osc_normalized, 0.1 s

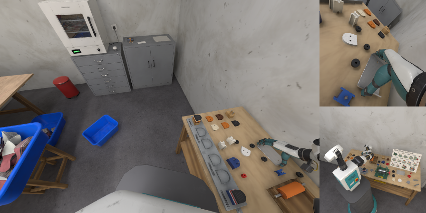R 401 -596 13, 0 0 -100, 84 54 0, 96, tips 16 -22 118, 21 114 120, 4 113 122, -13 113 119, -28 103 103. Base. Camera 75 9 687, 64 13 -76, 19 -98 -1

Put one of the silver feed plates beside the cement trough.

[0.001, -0.001, 0.055, 0.000, 0.000, 0.000, -1.00, 0.000, 0.000, 0.000, 0.000, 0.000, 0.000, 0.000, 0.000, 0.000, 0.000, 0.000, 0.000, 0.000, 0.000, 0.000, 0.000, 0.000, 0.000]
